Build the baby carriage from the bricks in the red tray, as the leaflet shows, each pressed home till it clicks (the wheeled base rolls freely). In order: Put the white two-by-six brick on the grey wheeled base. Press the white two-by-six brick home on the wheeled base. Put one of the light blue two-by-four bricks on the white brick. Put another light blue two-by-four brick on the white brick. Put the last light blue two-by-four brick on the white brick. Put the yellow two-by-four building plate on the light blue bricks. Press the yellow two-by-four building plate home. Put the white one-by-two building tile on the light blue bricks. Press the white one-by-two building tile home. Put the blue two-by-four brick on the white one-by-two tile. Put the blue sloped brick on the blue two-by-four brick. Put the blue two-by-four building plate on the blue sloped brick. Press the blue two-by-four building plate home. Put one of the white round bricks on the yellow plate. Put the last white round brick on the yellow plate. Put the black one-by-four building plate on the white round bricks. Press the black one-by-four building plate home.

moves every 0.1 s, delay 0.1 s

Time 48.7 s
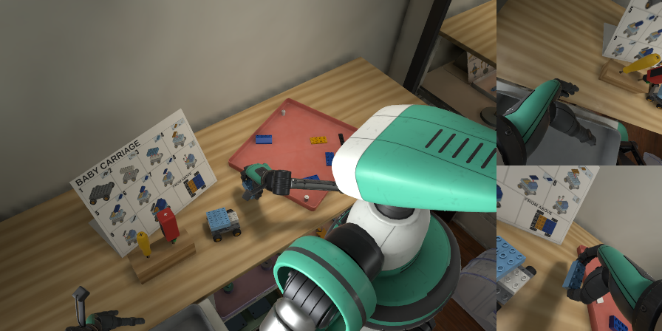C551 R499786457493599513453485587057t515510625i524582625m506582625r490542556l478542551e598758438 L421770347567564538574442466096t515512623i521394624m504394625r487393622l472396602e486740295

R476502465498511482500e439485476
R481502473499508486500e453481486
R487502482499504490500e468483494
R492504488499502495500e481489498
R495504493500501498500e491494499
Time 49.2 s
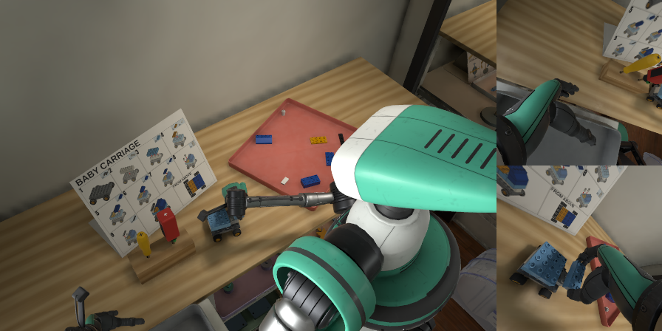C551 R487787440523597509467499594057t515510625i524582625m506582625r490542556l478542551e568751428 L420771347567564538574442466096t515512623i521394624m504394625r487393622l472396602e486740295

R498501497
R500500499
hold
hold
hold
hold
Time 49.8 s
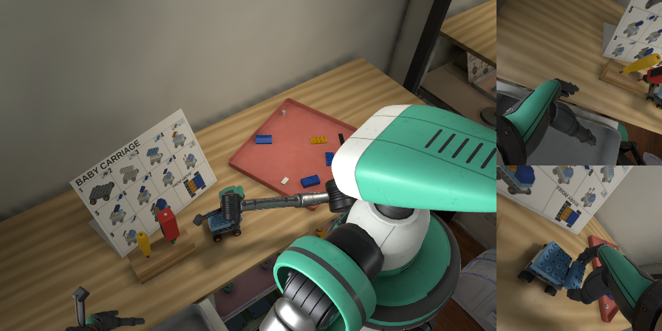C551 R486788438525597509468500595057t515510625i524582625m506582625r490542556l478542551e566749427 L421770347567564538574442466096t515512623i521394624m504394625r487393622l472396602e485740295

hold
R498501500
R496502500499500500500e495496503
R496502499e495494506
R497502500e496495506
R498502500e497496504
R499501500e498497504
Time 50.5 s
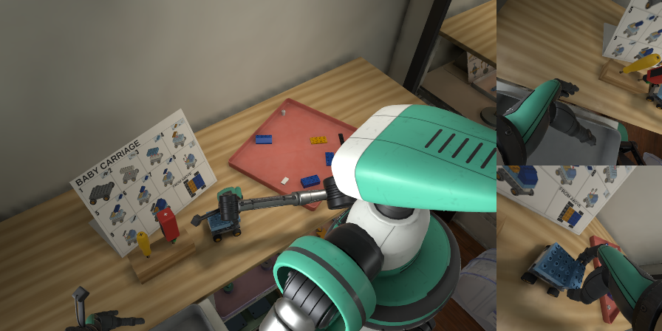C551 R485789438525597508468500595057t515510625i524582625m506582625r490542556l478542551e564747429 L421770347567564538574442466096t515512623i521394624m504394625r487393622l472396602e485740295

R500501500e498497505
R500503500e498497505
Re498497505
R500502500
R500503500e499498504
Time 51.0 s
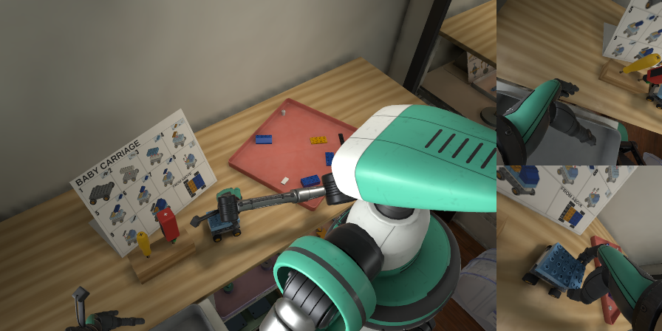C551 R484790438525597508468500595057t515510625i524582625m506582625r490542556l478542551e563746432 L421771347567564538574442466096t515512623i521394624m504394625r487393622l472396602e485740295

R500505500e498497505
R500507500e499497504
R501509500e500498503
R501510500e500498504
R502510500e500499504
